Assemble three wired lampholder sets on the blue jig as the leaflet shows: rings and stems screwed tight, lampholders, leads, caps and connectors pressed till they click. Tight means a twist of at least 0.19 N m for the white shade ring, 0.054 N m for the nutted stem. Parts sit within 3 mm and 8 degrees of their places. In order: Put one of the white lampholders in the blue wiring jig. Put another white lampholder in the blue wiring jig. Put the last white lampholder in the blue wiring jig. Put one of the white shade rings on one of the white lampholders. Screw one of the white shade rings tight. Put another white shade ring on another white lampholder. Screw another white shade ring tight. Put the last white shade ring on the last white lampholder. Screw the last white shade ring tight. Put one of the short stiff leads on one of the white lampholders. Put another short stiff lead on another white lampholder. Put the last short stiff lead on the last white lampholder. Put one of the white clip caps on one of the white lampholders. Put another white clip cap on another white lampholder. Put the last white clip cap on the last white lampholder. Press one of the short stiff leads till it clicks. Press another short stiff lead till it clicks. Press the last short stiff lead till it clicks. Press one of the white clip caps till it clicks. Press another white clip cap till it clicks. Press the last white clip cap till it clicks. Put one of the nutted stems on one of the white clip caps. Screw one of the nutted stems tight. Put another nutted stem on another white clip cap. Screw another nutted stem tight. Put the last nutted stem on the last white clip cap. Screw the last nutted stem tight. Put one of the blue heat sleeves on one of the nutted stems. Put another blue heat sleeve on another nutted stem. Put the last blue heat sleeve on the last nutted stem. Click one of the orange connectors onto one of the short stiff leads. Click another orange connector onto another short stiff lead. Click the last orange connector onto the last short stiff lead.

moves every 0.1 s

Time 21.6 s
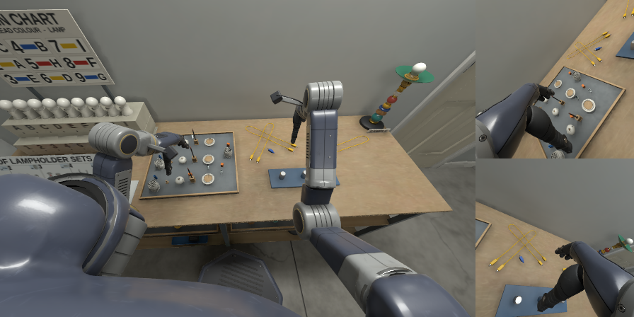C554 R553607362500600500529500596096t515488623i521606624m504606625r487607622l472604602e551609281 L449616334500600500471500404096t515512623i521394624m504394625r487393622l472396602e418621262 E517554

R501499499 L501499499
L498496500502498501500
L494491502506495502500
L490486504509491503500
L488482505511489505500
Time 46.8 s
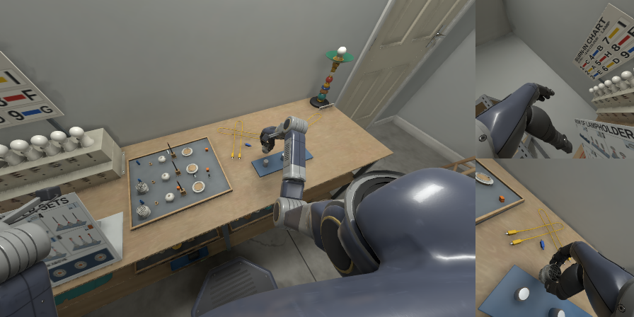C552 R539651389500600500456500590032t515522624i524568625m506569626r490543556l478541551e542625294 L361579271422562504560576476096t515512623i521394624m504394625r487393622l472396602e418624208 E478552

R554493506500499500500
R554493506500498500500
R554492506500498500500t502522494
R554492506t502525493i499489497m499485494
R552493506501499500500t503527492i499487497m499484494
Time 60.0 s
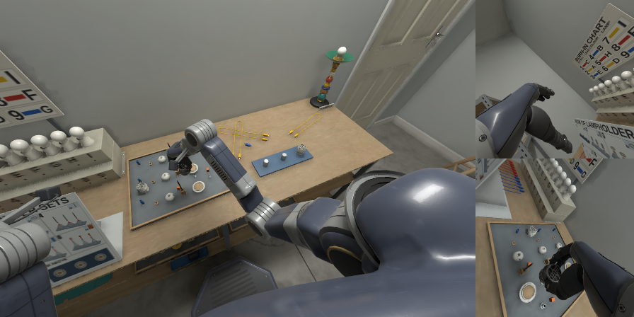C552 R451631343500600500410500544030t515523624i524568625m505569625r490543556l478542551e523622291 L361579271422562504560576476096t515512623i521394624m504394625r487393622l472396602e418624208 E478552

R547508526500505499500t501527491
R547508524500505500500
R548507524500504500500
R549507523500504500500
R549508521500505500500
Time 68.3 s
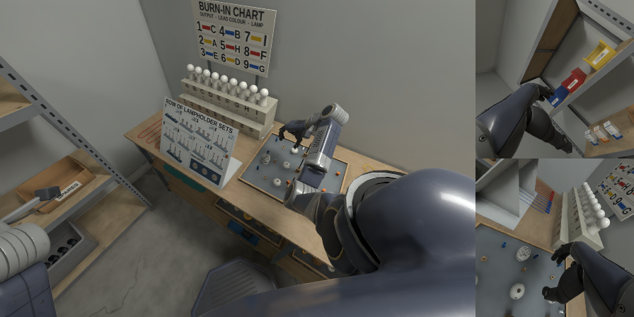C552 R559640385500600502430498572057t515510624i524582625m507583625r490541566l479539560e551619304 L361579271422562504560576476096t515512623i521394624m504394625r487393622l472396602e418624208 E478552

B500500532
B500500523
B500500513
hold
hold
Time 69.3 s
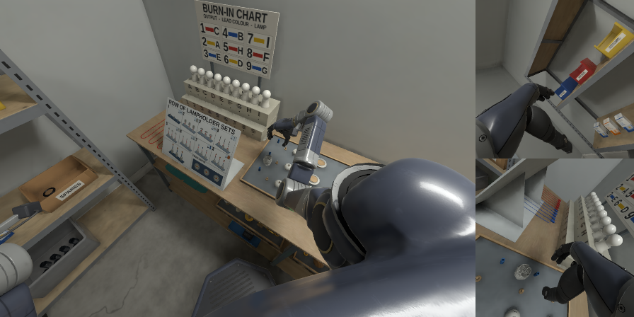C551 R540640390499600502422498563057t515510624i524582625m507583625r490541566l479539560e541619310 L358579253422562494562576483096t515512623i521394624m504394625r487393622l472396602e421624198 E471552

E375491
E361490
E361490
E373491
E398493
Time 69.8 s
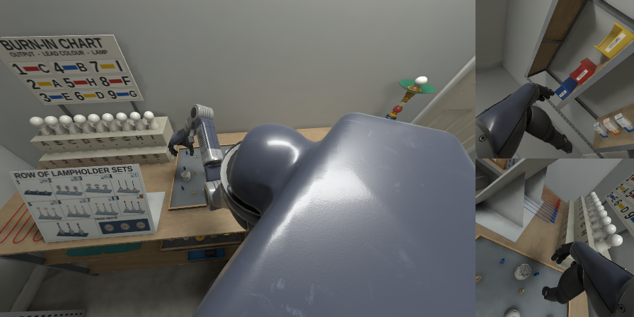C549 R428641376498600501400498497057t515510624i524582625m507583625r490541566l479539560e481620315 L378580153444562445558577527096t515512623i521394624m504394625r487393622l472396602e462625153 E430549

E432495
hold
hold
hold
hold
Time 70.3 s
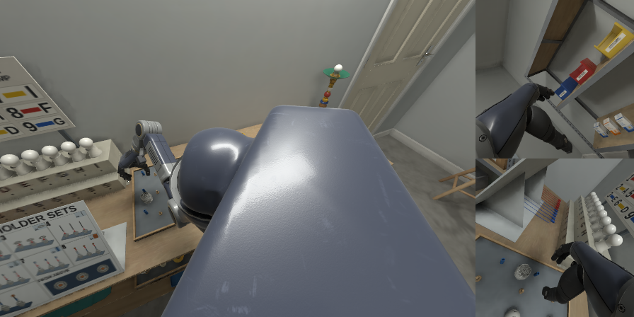C548 R395642354498600500403498474057t515510624i524582625m507583625r490541566l479539560e462620308 L399580126459562433550576540096t515512623i521394624m504394625r487393622l472396602e481625145 E417548

hold
hold
R501500499500499500500
R501502498500496500500
R501505496500491500500
R502508494500487500500
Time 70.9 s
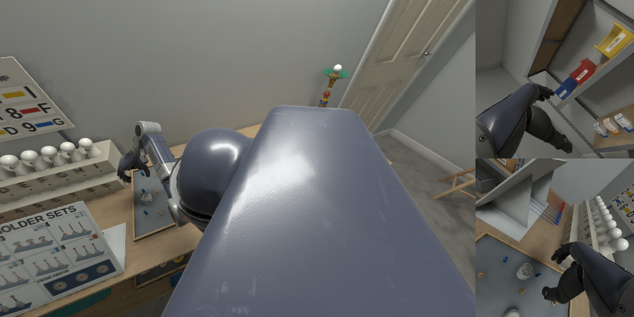C548 R395643353498600500406498465057t515510624i524582625m507583625r490541566l479539560e461620309 L399580126459562433550576540096t515512623i521394624m504394625r487393622l472396602e481625145 E417548

R502509493500484500500
R502510493500483500500
R502510492500483500500
R502511492500483500500
R502511492500483499500
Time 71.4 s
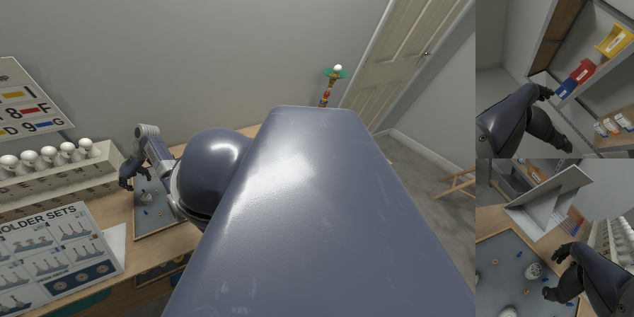C548 R396649349499600500422499437057t515510624i524582625m507583625r490541566l479539560e461618312 L399580126459562433550576540096t515512623i521394624m504394625r487393622l472396602e481625145 E417548

R502510492500483499500
R502510492500483500500
R501510492500482500500
R502510492500483500500
R502510493500484500500
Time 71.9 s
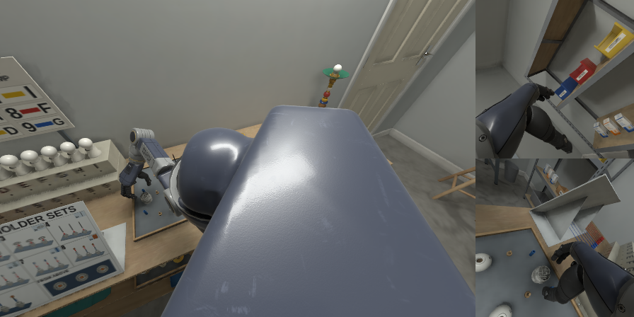C548 R397656345500600500447500415057t515510624i524582625m507583625r490541566l479539560e459615315 L399580126459562433550577540096t515512623i521394624m504394625r487393622l472396602e481625145 E417548

R502509494500486500500
R502506495500489500500
R501504496500492500500
hold
R501500499
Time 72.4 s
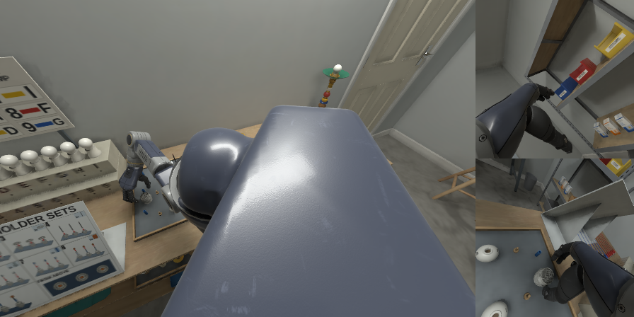C548 R397658343500600500460500408057t515510624i524582625m507583625r490541566l479539560e457613317 L399580126459562433550576540096t515512623i521394624m504394625r487393622l472396602e481625145 E417548

hold
hold
R501508501
R501516502
R502518501
R501514500501500500500
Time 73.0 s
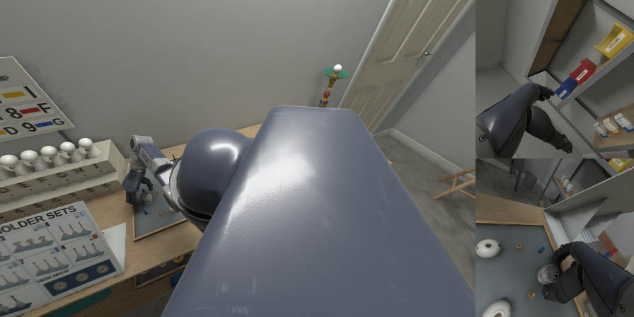C548 R397665344500600500460500408057t515510624i524582625m507583625r490541566l479539560e458613317 L399580126459562433550576540096t515512623i521394624m504394625r487393622l472396602e481625145 E417548

R501508499
R501502499
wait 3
Rt500505500i500496500m500496500
Rt500506500i500495500m500495500
Ri500495500m500495500
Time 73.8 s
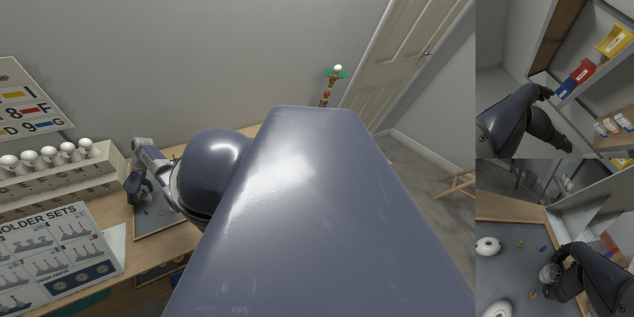C548 R397666344500600500460500408051t515514624i524579625m507580625r490541566l479539560e458614317 L399580126459562433550576540096t515512623i521394624m504394625r487393622l472396602e481625145 E417548

Rt500505500i500495500m500495500
Ri500495500m500495500
Rt500504500m500495500
Rt500503500i500496500m500495500
Rt500503500i500496500m500495500
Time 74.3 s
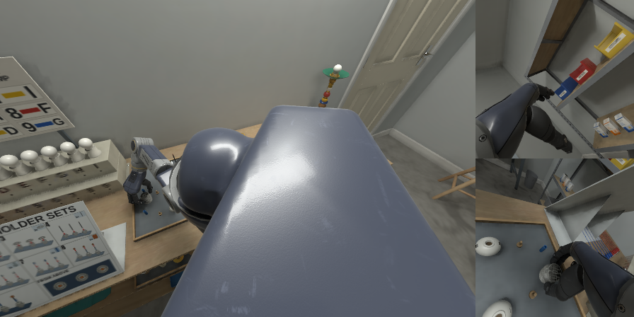C548 R397666344500600500460500408038t515519624i524573625m507572625r490541566l479539560e458614317 L399580126459562433550577540096t515512623i521394624m504394625r487393622l472396602e481625145 E417548

Rt500503500m500495500
Rt500504500i500496500m500498500
Rt500499500i500496500m500501500
hold
Rt500510498i499497499m499494498r500500499l500500499
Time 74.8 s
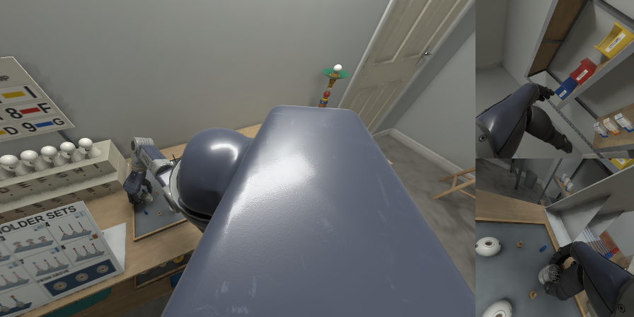C548 R397666344500600500460500408036t515519624i524568625m507571625r490541566l479539560e458614317 L399580126459562433550577540096t515512623i521394624m504394625r487393622l472396602e481625145 E417548

Rt501522495i499494498m499489496r500500497l500500497
R501497500t501519497i499495499m500491498
R501484500t501518496i499493498m500491497r500500497
R501469499t501519496i499492498m500490497r500500497l501501498
R501456499l501501498
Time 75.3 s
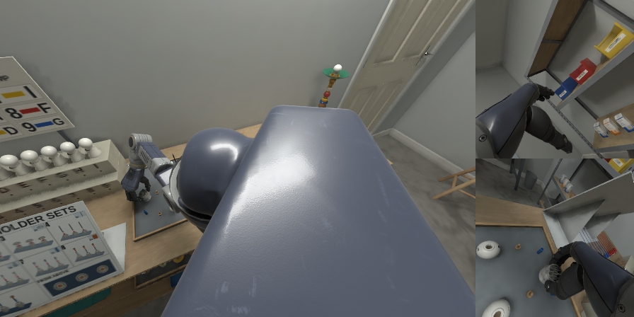C548 R397659344500600501460500408031t515523624i524568625m506570625r490541563l479540556e458614317 L399580126459562433550577540096t515512623i521394624m504394625r487393622l472396602e481625145 E417548

R501450499t502520495i499491498m500488496r500500497l501501498
R501452500t502523493i498490497m500487495r500500497l500500498
R500457500t502525493i498488497m499486495l500500498e493489509
R500463500t502527492m499485495r500501497l500500498e503489519
R501469500t502523493i499490497m499487495l500500498e511489525
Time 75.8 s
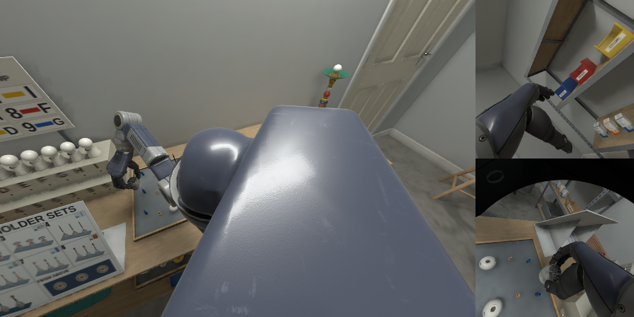C548 R397635344500600501460501408031t515523624i524568625m506569625r491541559l479540553e456609321 L399580126459562433550576540096t515512623i521394624m504394625r487393622l472396602e481625145 E417548

R502479500t501520495i499492498m500489496r499501498l500501498e510492519
R501491500499500500500t501518495m500490496r499501498e504496509
R501498499l500501499
Rr500501499
hold
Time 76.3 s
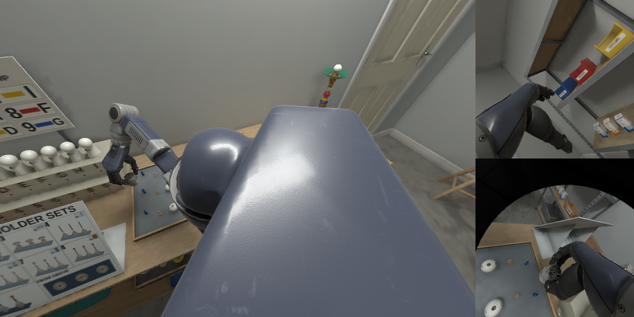C548 R397630344500600500460500408031t515522624i524568625m506569625r490542556l478542551e459607326 L399580126459562433550576540096t515512623i521394624m504394625r487393622l472396602e481625145 E417548

Rm500490497 B500500498
B499499492
B499497483
B498496473
B497495464
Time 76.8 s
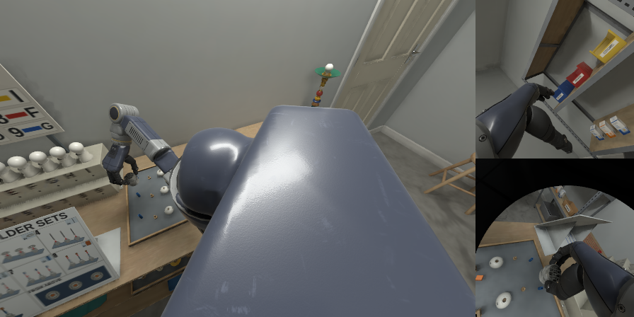C547 R397630344500600500460500408031t515522624i524568625m506569625r490542556l478542551e459607327 L399580126459562433550576540096t515512623i521394624m504394625r487393622l472396602e481625145 E417548

B496494456
B496493448
B495492441
B494491436
B494490431
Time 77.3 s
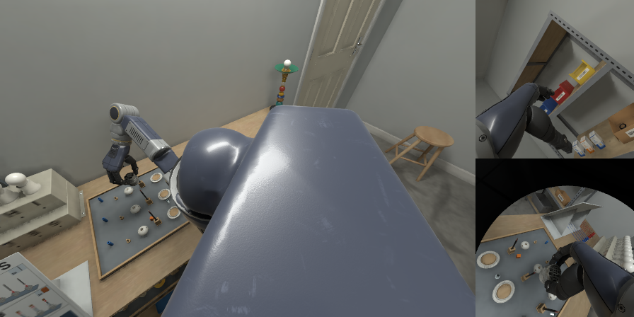C548 R397630344500600500460500408031t515522624i524568625m506569625r490542556l478542551e459607327 L399580126459562433550576540096t515512623i521394624m504394625r487393622l472396602e481625145 E417548

B494490426
B493490422
B492489420
B493489419
B493489419
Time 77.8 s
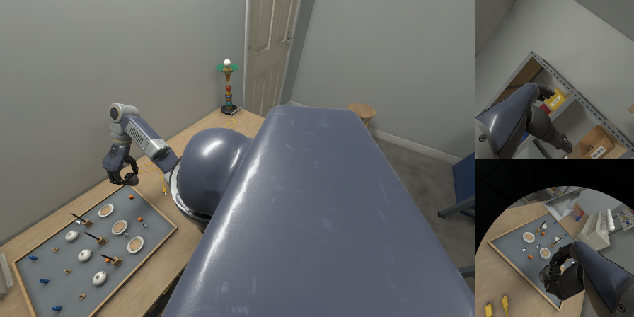C548 R397630344500600500460500408031t515522624i524568625m506569625r490542556l478542551e459607326 L399580126459562433550576540096t515512623i521394624m504394625r487393622l472396602e481625145 E417548

B493489420
B493490422
B493490426
B494491430
B495491435
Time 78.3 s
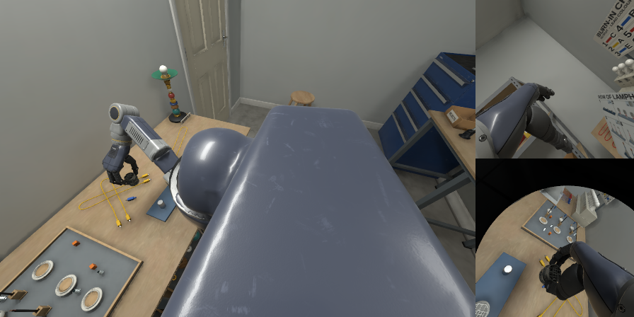C548 R397630344500600500460500408031t515522624i524568625m506569625r490542556l478542551e459607326 L399580126459562433550577540096t515512623i521394624m504394625r487393622l472396602e481625145 E417548

B495492440
B495493448
B496494456
B497495464
B498496472
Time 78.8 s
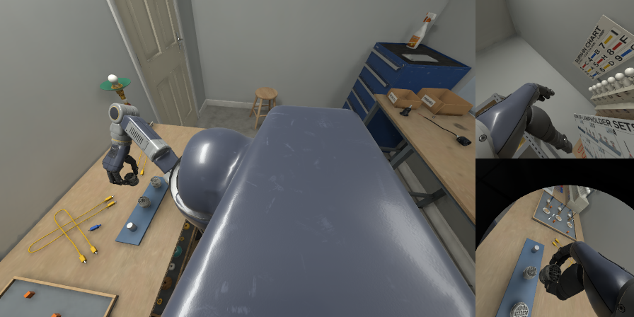C548 R397630344500600500460500408031t515522624i524568625m506569625r490542556l478542551e458607326 L399580126459562433550577540096t515512623i521394624m504394625r487393622l472396602e481625145 E417548

B499497481
B499499490
hold
hold
hold
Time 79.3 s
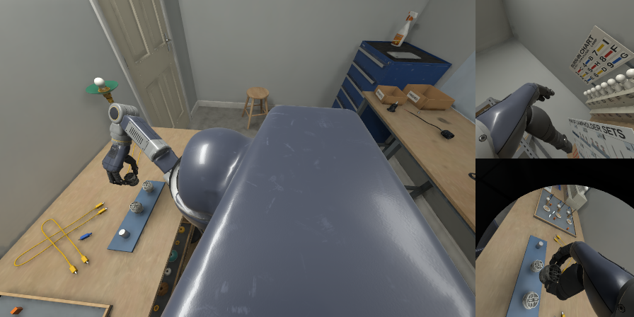C548 R397630344500600500460500408031t515522624i524568625m506569625r490542556l478542551e458607326 L399580126459562433550577540096t515512623i521394624m504394625r487393622l472396602e481625145 E417548

hold
hold
E503501
E518502
E544504
